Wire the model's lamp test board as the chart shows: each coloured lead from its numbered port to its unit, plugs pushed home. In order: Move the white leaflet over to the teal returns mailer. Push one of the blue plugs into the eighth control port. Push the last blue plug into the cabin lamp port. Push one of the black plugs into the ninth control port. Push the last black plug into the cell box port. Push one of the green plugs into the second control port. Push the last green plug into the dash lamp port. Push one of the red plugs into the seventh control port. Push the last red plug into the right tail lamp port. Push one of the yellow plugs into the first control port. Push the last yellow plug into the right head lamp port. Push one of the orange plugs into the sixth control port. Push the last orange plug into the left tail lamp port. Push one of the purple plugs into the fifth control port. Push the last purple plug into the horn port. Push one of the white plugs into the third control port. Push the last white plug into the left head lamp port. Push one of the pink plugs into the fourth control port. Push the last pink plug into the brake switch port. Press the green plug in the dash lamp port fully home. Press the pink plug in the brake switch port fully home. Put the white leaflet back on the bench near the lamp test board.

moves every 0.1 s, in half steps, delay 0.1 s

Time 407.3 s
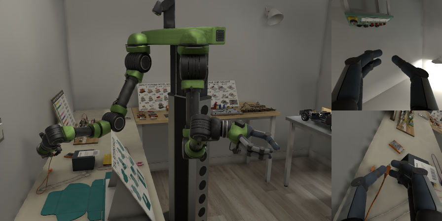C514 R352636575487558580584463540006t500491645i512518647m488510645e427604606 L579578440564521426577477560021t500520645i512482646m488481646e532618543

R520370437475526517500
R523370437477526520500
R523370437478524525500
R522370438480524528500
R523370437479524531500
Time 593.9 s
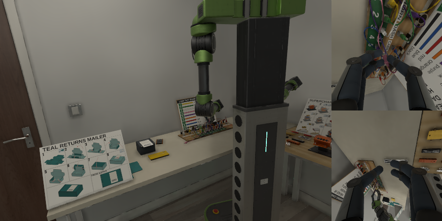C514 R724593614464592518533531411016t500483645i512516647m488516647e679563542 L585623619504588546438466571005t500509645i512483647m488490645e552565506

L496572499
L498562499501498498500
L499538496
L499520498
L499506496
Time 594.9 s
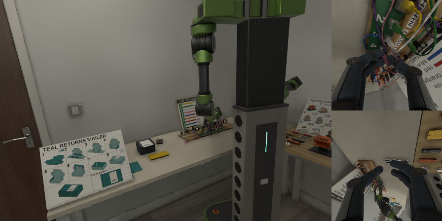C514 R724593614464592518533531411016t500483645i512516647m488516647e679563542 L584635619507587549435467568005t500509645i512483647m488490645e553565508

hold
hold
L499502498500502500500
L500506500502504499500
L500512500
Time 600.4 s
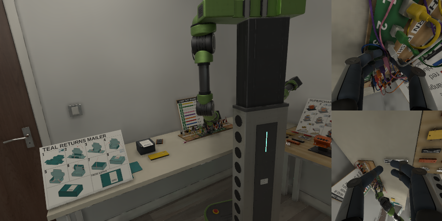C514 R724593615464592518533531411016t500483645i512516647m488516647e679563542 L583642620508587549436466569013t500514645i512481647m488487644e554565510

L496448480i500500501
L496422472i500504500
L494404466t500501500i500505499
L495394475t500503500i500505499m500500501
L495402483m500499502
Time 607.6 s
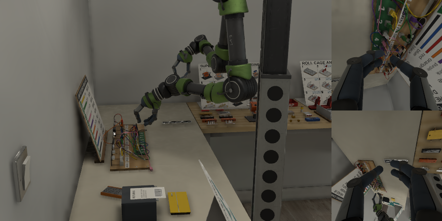C516 R516619834471592473595531501016t500483645i512516647m488516647e569589767 L469645699462588527409469473014t500516644i512486646m488484646e567589628

L486556511
hold
hold
hold
hold
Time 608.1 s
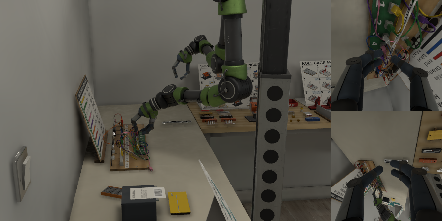C516 R516619834471592473595531501016t500483645i512516647m488516647e569589767 L466655702461588528409468473018t500518645i512483646m488483647e563590632

hold
L496520501
L490540503
L486552505
L488552507
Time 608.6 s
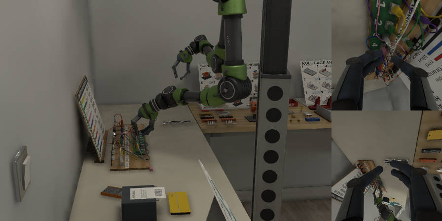C516 R516619834471592473595531501016t500483645i512516647m488516647e569589767 L466657702461588528409468473018t500518645i512483646m488483647e563590633

L490542507
L492534506
L495524504
L496514501
L499508498
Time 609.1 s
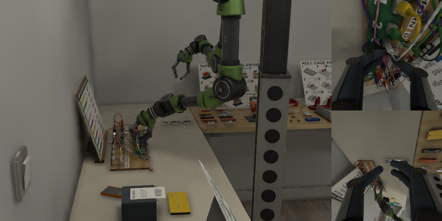C516 R516619834471592473595531501016t500483645i512516647m488516647e569589767 L463666703461588528409468473018t500518645i512483646m488483647e559591637

hold
hold
hold
Lt500492500m500509500
Lt500482496m500519493
Lm500520491
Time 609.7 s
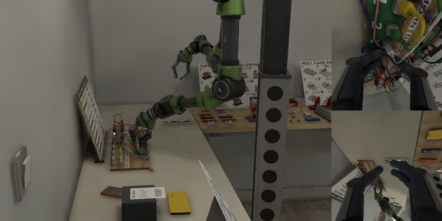C516 R516619834471592473595531501016t500483645i512516647m488516647e569589767 L463667703461588528409468473017t500517645i512483646m488484647e558591637

Lt500488496m500519491
Lt500482492m500519490
Lt500480491
hold
Lt500483492m500522489
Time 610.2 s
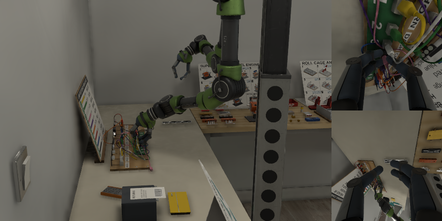C516 R516619834471592473595531501016t500483645i512516647m488516647e569589767 L463667704461588528409468473004t500506644i512483646m488487646e558591637

Lt500485493
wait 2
L500502497
L499504496
L496506495
L497508492
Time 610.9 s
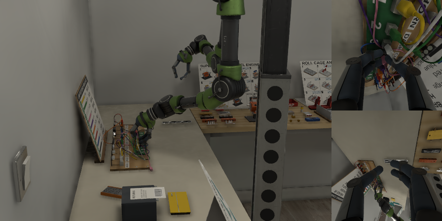C516 R516619834471592473595531501016t500483645i512516647m488516647e569589767 L463667704461588528409468473003t500504644i512483646m488486646e558591637

hold
L502508493
L504508495
L503508498
L503508500
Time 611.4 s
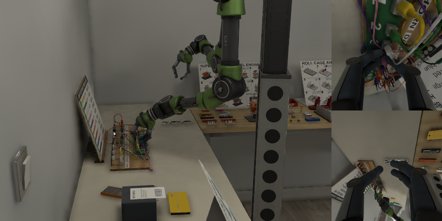C516 R517619834471592473595531501016t500483645i512516647m488516647e570589767 L463667703461588528409468473003t500504644i512483646m488485646e558591637

L500508503
L497510500
L496510498
L498510497
L501512494
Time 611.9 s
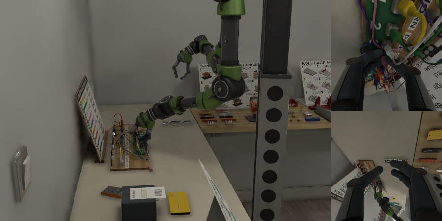C516 R517619834471592473595531501016t500483645i512516647m488516647e569589767 L462668704461588528409468473003t500504644i512483646m488486646e558591638

hold
hold
hold
L500502497
L502496499
L502496499
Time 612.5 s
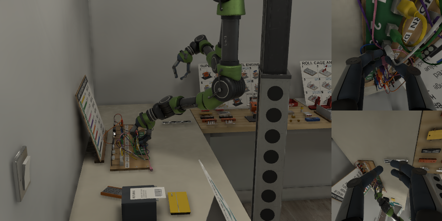C516 R517619834471592473595531501016t500483645i512516647m488516647e569589767 L462668704461588528409468473003t500504644i512483646m488486646e558591638

L502496499
hold
hold
hold
Rt500498500i500501500m500501500 Lt500492496m500512495
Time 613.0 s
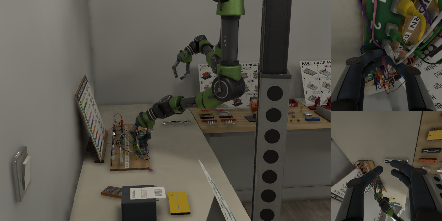C516 R516619834471592473595531501016t500483645i512516647m488516647e569589767 L463667704461588528409469473003t500504644i512483646m488486646e558591638

Lt500500499m500501500
Lt500502500i500498500m500499500
Lt500503500i500497500m500498500
Lt500503500m500498499
Li500501500
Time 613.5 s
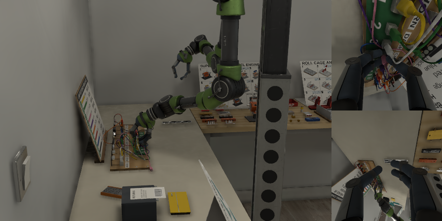C516 R516619834471592473595531501018t500481645i512517647m488517647e569589767 L463667704461588528409468473008t500507644i512481647m488483647e558591637

Li500503500m500499500
Li500504500
hold
Lt500506501m500501500
L502494496t500507501m500503500
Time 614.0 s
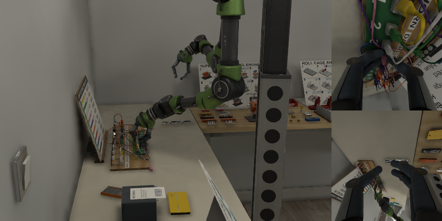C516 R516619834471592473595531501018t500481645i512517647m488517647e569589767 L463667704461588528409468473009t500509644i512484647m488482646e558591637

L504488495
L507474492
L513458490m500502500
L518434487m500502500
L524412482m500502500
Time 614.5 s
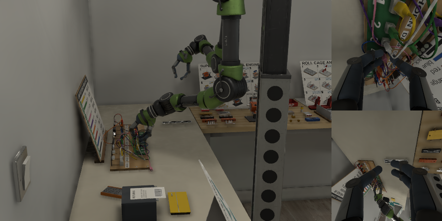C516 R516619834471592473595531501018t500481645i512517647m488517647e569589767 L464663703461588528409468473014t500516645i512485646m488484647e559591636

R487496492501494504500 L528410474498500501500m500501500
R458496484504480512500 L529430469494500499500t500501500
R429494475508468521500 L530458463490500500500
R412494468511462524500 L527476460487500500500m500499500
R408494464515460526500 L526486458487498500500
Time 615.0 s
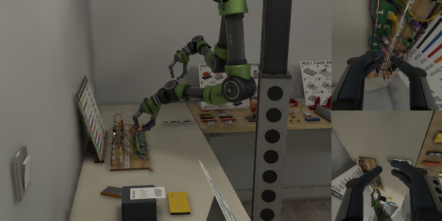C516 R510619832468590471592537511018t500481645i512517647m488517647e568589768 L469649698461589525409468474015t500517645i512485646m488485647e566590629

R407494459515458526500 L527490455486498498500
R412496456515458526500 L525492454486496498500
R415498453517458527500 L525496454483496498500
R419500451517460527500 L524496452484494499500
R420502450519460528500 L523500453483494498500
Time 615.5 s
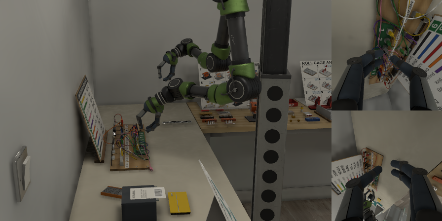C516 R492618824461587470578549540018t500481645i512517647m488517647e564588770 L473648689462591515409466476015t500517645i512485646m488484647e570588625

R422502446519460526500 L521502452485494496500
R425504443520460527500 L520502453485492496500
R427504442520460527500 L520504453485492496500
R430506440520462527500 L520506453483492498500
R432506438520462527500 L519506456486492498500
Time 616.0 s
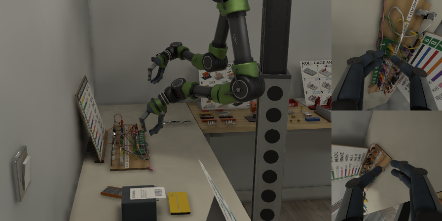C516 R476619813453583470554554565018t500481645i512517647m488517647e560588770 L477648680464593504410466475015t500517645i512485646m488484647e573587622

R434508434520462527500 L518508457486492498500
R437510432521462529500 L516508458486490498500
R440510430521462529500 L515508459486490498500
R444512427521464529500 L516510461488490497500
R446512423521464529500 L514510462488492497500
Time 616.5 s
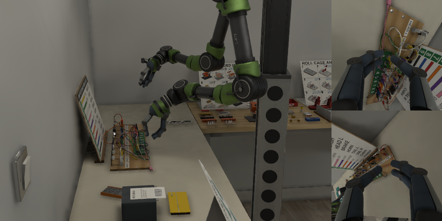C516 R463621800446578468524550583018t500481645i512517647m488517647e556587769 L481650671465593493411465473015t500517645i512485646m488484647e575586620

R449514421520464530500 L515510464488492497500
R450514420520462530500 L514510465488492497500
R454516417519462528500 L515510466488492497500
R456516413519462528500 L513512468489492496500
R459518411520462530500 L513510470490492497500
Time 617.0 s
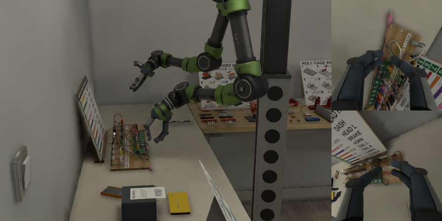C516 R452624785440571464493540591018t500481645i512517647m488517647e552587767 L483652664468593483411464471015t500517645i512485646m488484647e576586619

R462518409518462531500 L514510472490492497500
R466518408518462531500 L513510473490492497500
R470518405517462530500 L514510475490492497500
R474520405517464530500 L514510475492492496500
R477522402515464531500 L513510478493494498500
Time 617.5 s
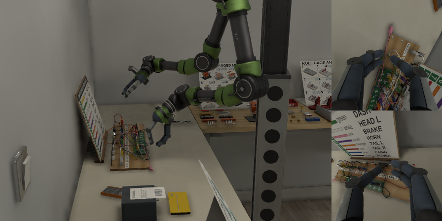C516 R445628767436563457463524590018t500481645i512517647m488517647e549586764 L486654659471593476412464468015t500517645i512485646m488484647e576586619

R482524402517462532500 L516508478493494498500
R486522401517462532500 L516508478493494498500
R489522401518462531500 L517506480493494498500
R493522400517462530500 L517506480493494498500
R497524402517462530500 L520504480493494498500
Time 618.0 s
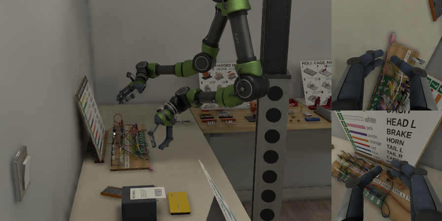C516 R441633747435555447439503579018t500481645i512517647m488517647e546586760 L489656655474592470413465466015t500517645i512485646m488484647e576586619

R500524406517462530500 L520502480493494498500
R501524407518462531500 L522500479493494498500
R503524410520462530500 L522498479493494498500
R507522412520462530500 L523496478493492500500
R510522416520464530500 L525496477493492500500
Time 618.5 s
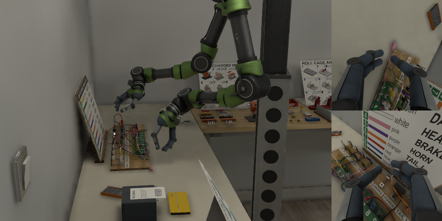C516 R441638729440549437422480560018t500481645i512517647m488517647e543586756 L492656651477591465414465464015t500517645i512485646m488484647e577585617

R510520420520464530500 L527494475491492502500
R511520424520464530500 L527492475491494502500
R512516439516470525500 L523492478491494502500
R509510461512480516500
R506504481
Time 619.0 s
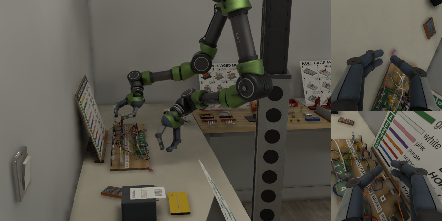C516 R443641714446546430417458537018t500481645i512517647m488517647e542585752 L497655646478589459416462462015t500517645i512485646m488484647e578584614

L503498498
hold
hold
B500500501
B500500508
B500500520
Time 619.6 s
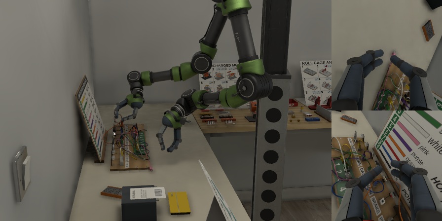C516 R443642712447546429417456534018t500481645i512517647m488517647e542585752 L497655645478588458416461462015t500517645i512485646m488484647e578584614

B501501536
B501501549
B501501561
B500501570
B501502575
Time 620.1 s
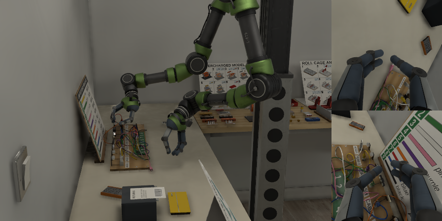C516 R441642693457546423413456522018t500481645i512517647m488517647e533585745 L504655634484588456422461451015t500517645i512485646m488484647e588584613

B501502577
B501501576
B500501571
B501501563
B501501552
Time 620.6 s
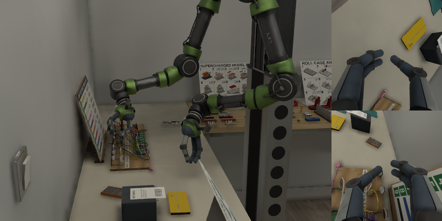C516 R446642654479547414410456498018t500481645i512517647m488517647e521585729 L522655614496588453437461432015t500517645i512485646m488484647e608584616

B501501539
B500501524
hold
hold
hold
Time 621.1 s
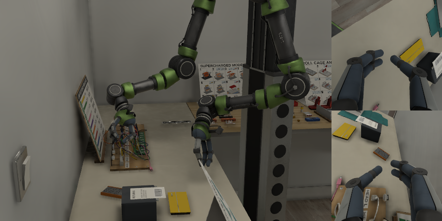C516 R451642637489547412411456487018t500481645i512517647m488517647e516585721 L531655606502588453446461425015t500517645i512485646m488484647e617584620

hold
hold
hold
R533514511504490499500
R564530522509480498500
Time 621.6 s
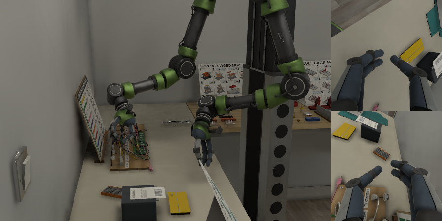C516 R451642638489547412411456488018t500481645i512517647m488517647e516585721 L531655607502588453446461425015t500517645i512485646m488484647e617584620

R591546532512470499500
R599550536512464499500
R602552537512462499500
R602552537512462499500
R603552535512462499500
